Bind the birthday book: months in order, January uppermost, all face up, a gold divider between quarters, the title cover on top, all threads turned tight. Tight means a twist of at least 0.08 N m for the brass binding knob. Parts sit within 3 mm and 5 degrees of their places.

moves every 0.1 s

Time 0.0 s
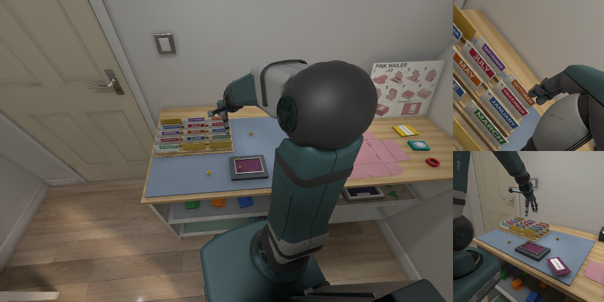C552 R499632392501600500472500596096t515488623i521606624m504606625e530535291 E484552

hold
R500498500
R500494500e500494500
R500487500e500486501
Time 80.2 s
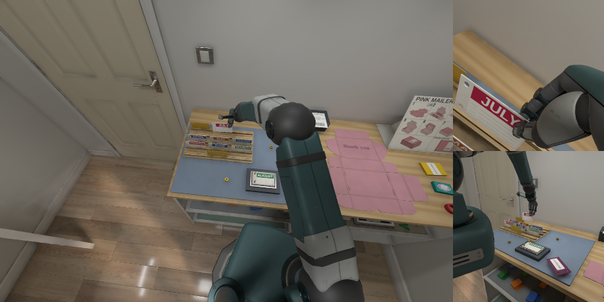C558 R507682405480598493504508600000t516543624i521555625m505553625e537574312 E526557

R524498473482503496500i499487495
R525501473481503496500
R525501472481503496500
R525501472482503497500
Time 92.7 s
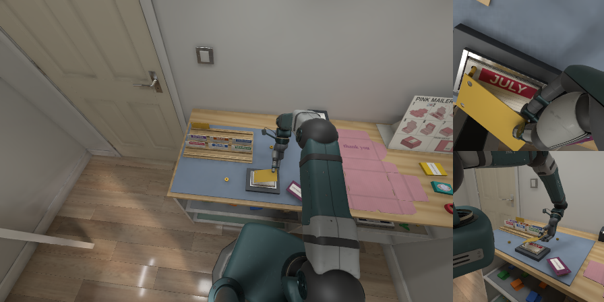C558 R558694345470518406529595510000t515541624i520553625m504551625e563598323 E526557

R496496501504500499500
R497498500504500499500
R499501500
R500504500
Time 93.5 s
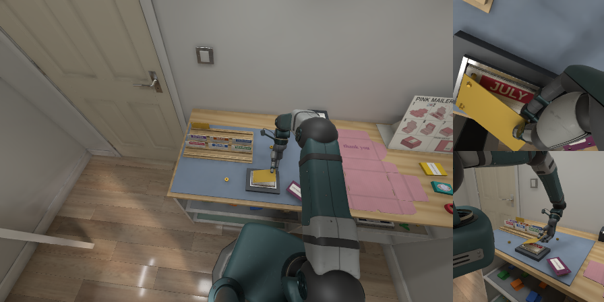C558 R557697345470523407530594514000t515541624i520553625m504551625e562597323 E526557

R500506498t500517493i500489495
R499506499
R499506500
R500504501
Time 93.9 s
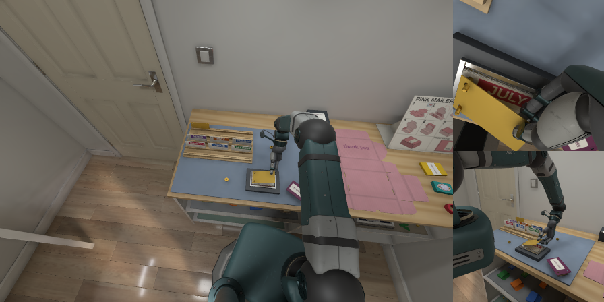C558 R557699345471523407530594514000t515541624i521553625m504552625e562599323 E526557

hold
hold
R500499499504500500500t500513495i499492497m501494497
R500498499508500499500t500504499i500497499m500498499
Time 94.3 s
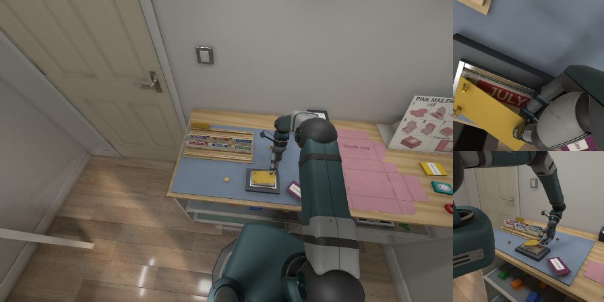C558 R557699345471526408530594517000t515541624i521553625m504552625e562597323 E526557

R499497498512500499500t500499500i500501500m500501500
R499499497515500498500t500497500i500503500m500503500
R501503497515501498500t500495500i500505500m500505500
R503507496514501499500t500493500i500508500m500509500
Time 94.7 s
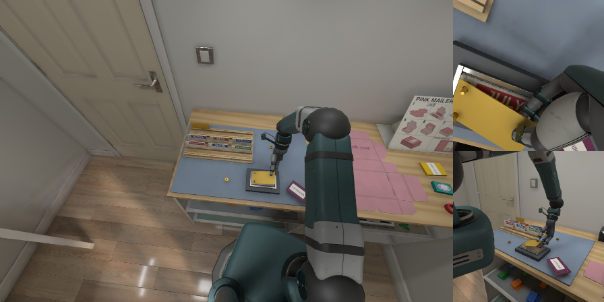C558 R557701344471546416532587536004t515537624i522557625m504556625e562585319 E526557

R508507497510502499500i500506500m500507500
R512506497506503499500t500497500i500502500m500504500
R515503497504504500500
R516498498504504499500
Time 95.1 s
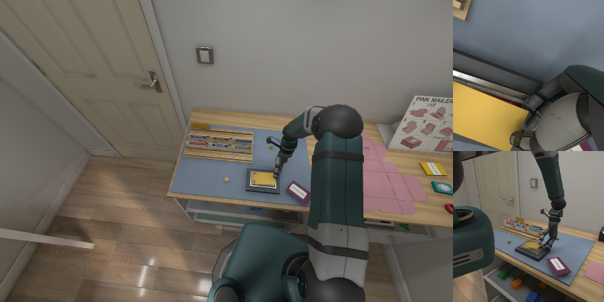C558 R563703343467553422535583543013t515533624i522561625m504561625e565580317 E526557

R515491503508504499500
R512484507512503498500t500499500i499502500m500501500
R505476513515501497500
R496474518516499497500
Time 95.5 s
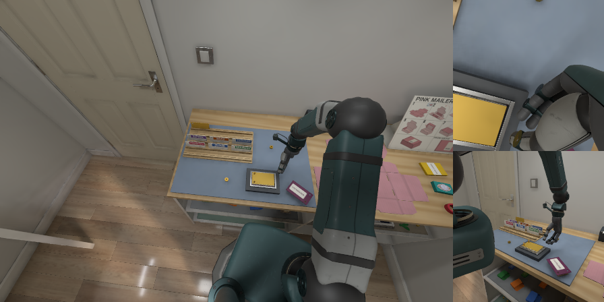C558 R567696348467568435539573557015t515532624i521562625m504562625e567570311 E526557

R483480520514495498500
R472487519512492498500
R465490519513491499500
R461489520514491499500
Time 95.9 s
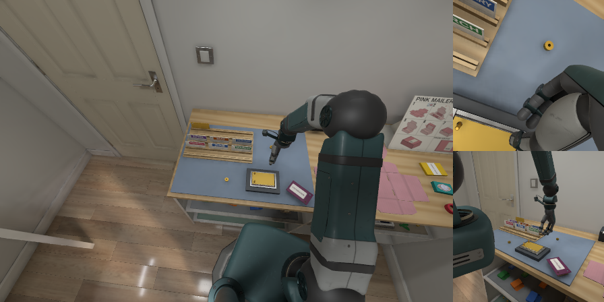C558 R554690357476581447532558574016t515532624i521562625m504562625e560563306 E526557

R460490520514491500500
R459492521514491500500
R458496522515491501500
R457498522515491501500
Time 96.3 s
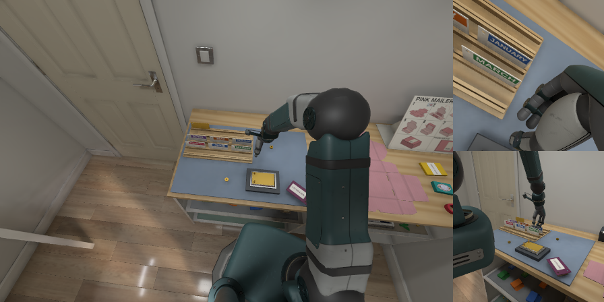C558 R537688367482591463521540589016t515532624i521562625m504562625e550560304 E526557

R457501521515492502500
R456504521515492502500
R456507522515493503500
R457510522515493504500
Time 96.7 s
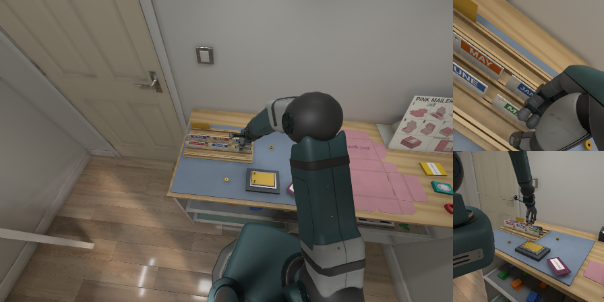C558 R518690377482597482508520598016t515532624i521562625m504562625e541563306 E526557

R459512520515494504500
R461512519514494504500
R469510515511495503500
R478508511508497503500
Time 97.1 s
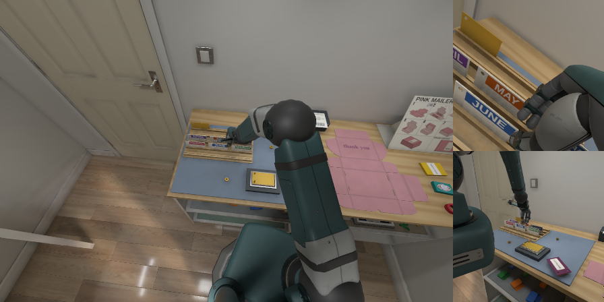C558 R503694385478598498499502600016t515532624i521562625m504562625e534570309 E526557

R489505506
hold
hold
R500500499
R500502499
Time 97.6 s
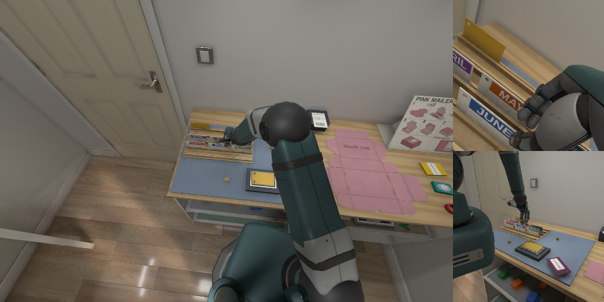C558 R501695386477597500499500600016t515532624i521562625m504562625e532572310 E526557

R500511500
R500519500
R500518500
R500512500
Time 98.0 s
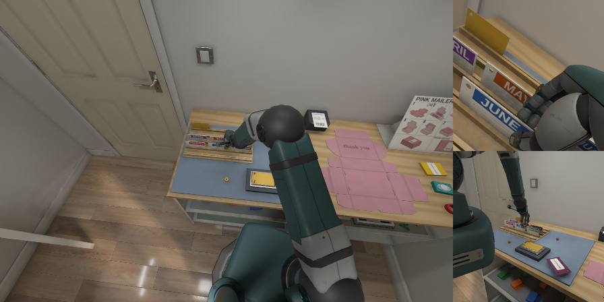C558 R500701386477597499499500600016t515532624i521562625m504562625e532577312 E526557

R501506500
hold
hold
Rt500505500i500496500m500495500
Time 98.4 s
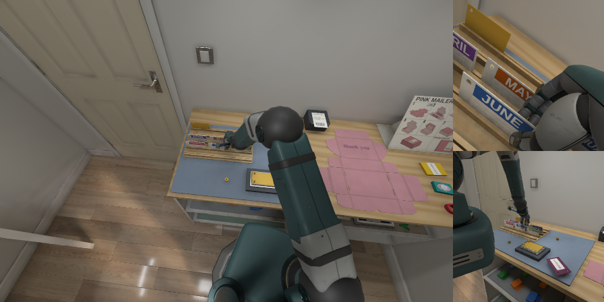C558 R501703386477597500499500600016t515532624i521562625m504562625e531578313 E526557

hold
Rm500495500
Rt500504500i500496500m500495500
Rt500504500i500496500m500495500
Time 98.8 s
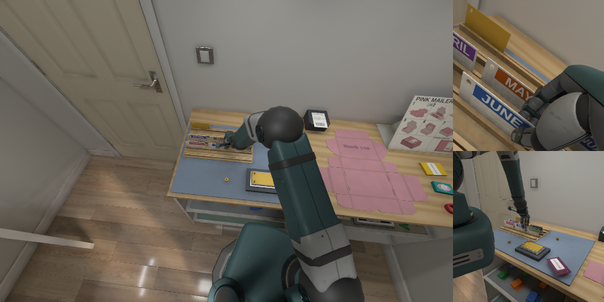C558 R501703386477597500499500600004t515538624i521558625m504556626e531578313 E526557

Rt500504500m500495500
Rt500504500i500496500m500496500
Rt500501500i500496500m500499499
Rt500499500i500495500
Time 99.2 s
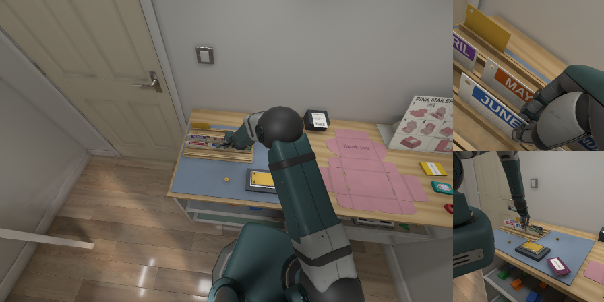C558 R501703386477597500499500600000t515539625i521554626m504553626e531578313 E526557

Rt501506498i500498499m500497499
Rt501514495i500494497m500495498
Rt502522492i499491495m501493497
R500498500t502521492i499489495m501493497
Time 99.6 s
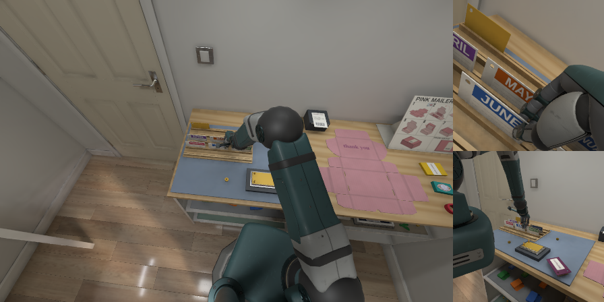C558 R501703386477597500499500600000t515541624i521553625m504552625e531578313 E526557

R500491500
R500481500t502519492m500492496
R500470500
R501462499
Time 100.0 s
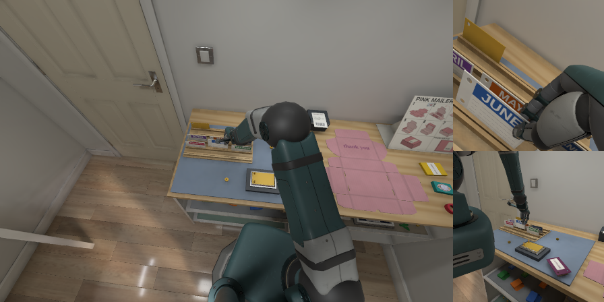C558 R501693386477597500499500600000t515542624i521554625m504552625e532572310 E526557

R507462495496501498500
R513467491491501497500
R519481487486503496500
R524494484483504495500
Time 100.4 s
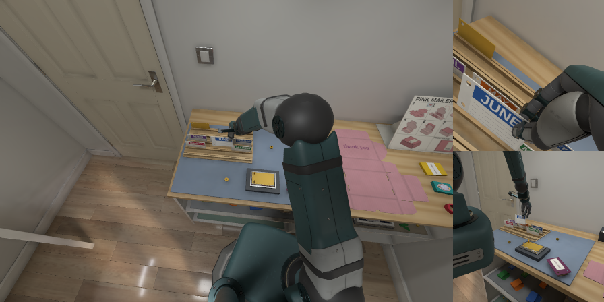C558 R507682382481597485503515599000t516542624i520554625m504551625e536562304 E526557

R526500484482504495500
R526501483482503495500t500518492
R527501483482504496500
R527502483482504496500
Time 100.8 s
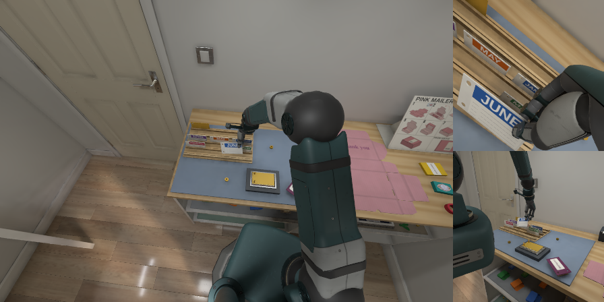C558 R519682373486591461510541591000t516542624i520554625m504551625e540561304 E526557

R527502484483504496500
R527502483482504497500
R527501483482505497500
R526502483482505498500
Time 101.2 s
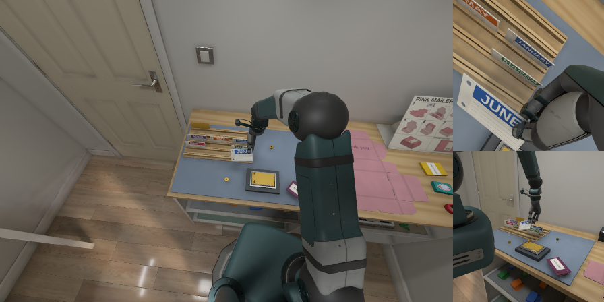C558 R531682365486578439519562576000t516542624i520554625m504551625e545564307 E526557

R526502483482505498500t499518493m501492496
R526502483482505498500
R526502483483505499500
R525503483483506499500
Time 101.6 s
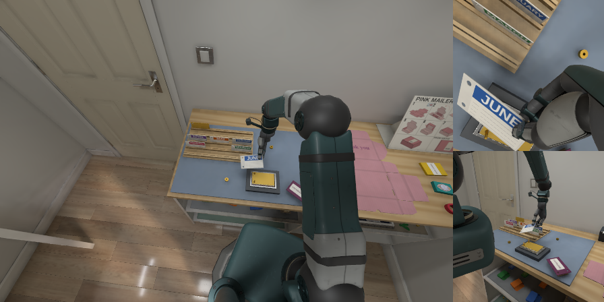C558 R543682356482560422526579555000t516542624i520554625m504551625e551570312 E526557

R525503483482506499500
R525503483482506500500
R525504483483506501500
R523506483483506501500
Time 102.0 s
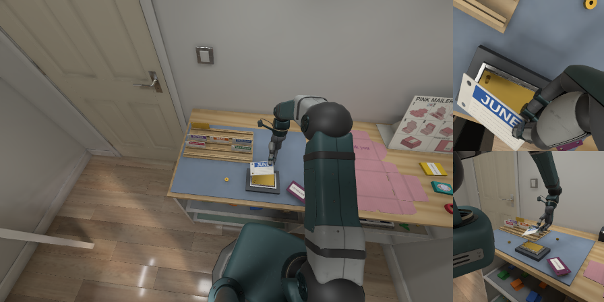C558 R554683348474537411530591530000t516542624i520554625m504551625e558578316 E526557

R517515487484505501500
R511524491486503501500t498518492
R505526496489501501500
R501523499493500501500
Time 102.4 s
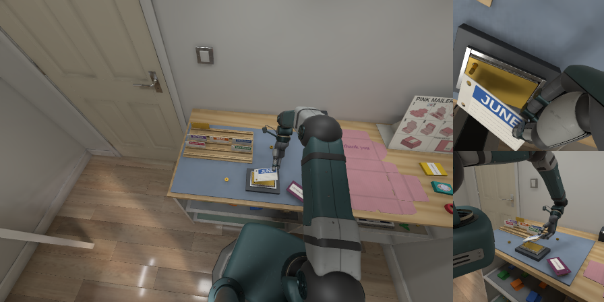C558 R558692345470519407529595510000t516542624i520554625m504551625e563594322 E526557

R500514499497500500500
hold
hold
hold
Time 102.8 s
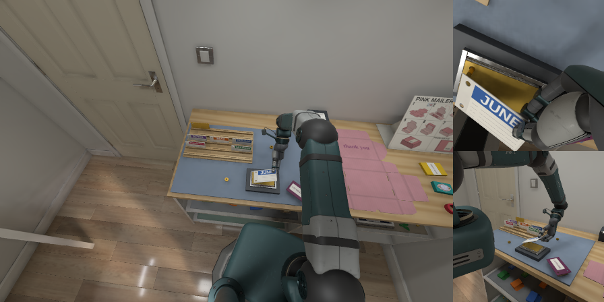C558 R558694345470518406529595509000t516542624i520553625m504551625e563598323 E526557

R499498501502500499500
R498496501503501499500
R498496500504501498500
R499497500503501499500
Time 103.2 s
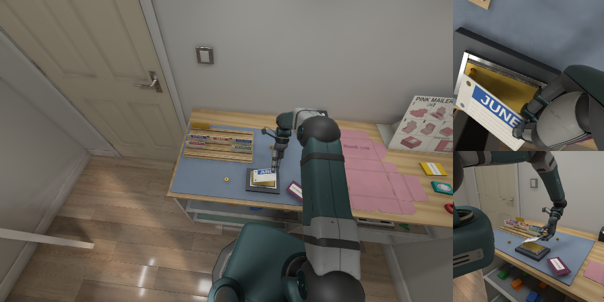C558 R558693345469523408531594513000t516542624i520554625m504551625e562595322 E526557

R500499500502500499500t497517493m501491495
R500502500501500500500
R500504500
R500505500
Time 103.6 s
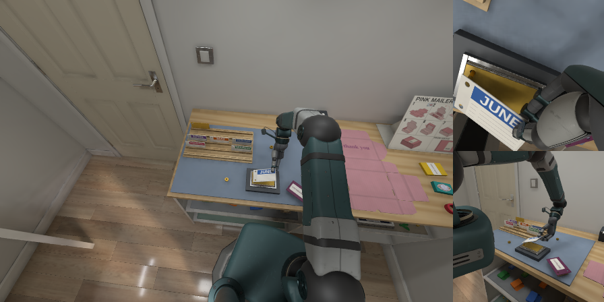C558 R558694345469524408531594514000t515541624i520553625m505551625e562594322 E526557

R500506501
R501506501
R501506499
R500506498
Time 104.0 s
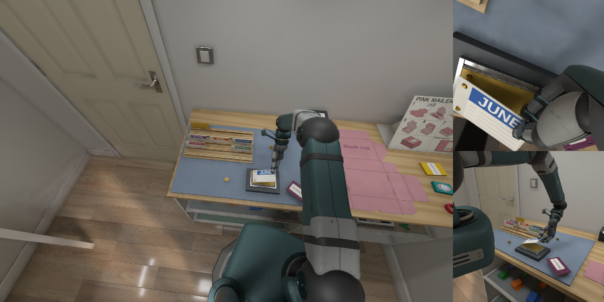C558 R558697345469524408531594514000t515541624i520553625m505552625e563596322 E526557

R499506499
R499505500
hold
hold
hold
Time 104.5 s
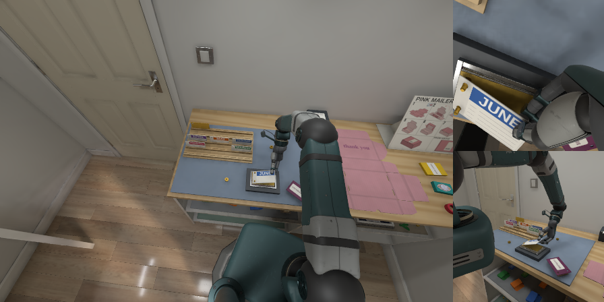C558 R558699345469524408531594514000t515541624i520553625m505552625e562598323 E526557

R500499500504500499500t499509497i500495498m500495497
R500498500508500499500t499500500i500499500m500499500
R500498498512500499500t500498500i500502500m500502500
R500500497515500498500t500496500i500504500m500504500
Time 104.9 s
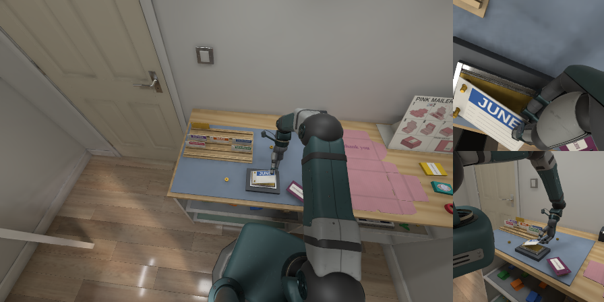C558 R558699345469534411532592524000t515539625i521554625m505552626e562590321 E526557

R501503496515500498500t500493500i500508500m500509500
R502507496514501499500t500493499i500508500m500509499
R507509497510502499500t500495500i500505501m499505500
R511507497506503499500t500498500i501500500
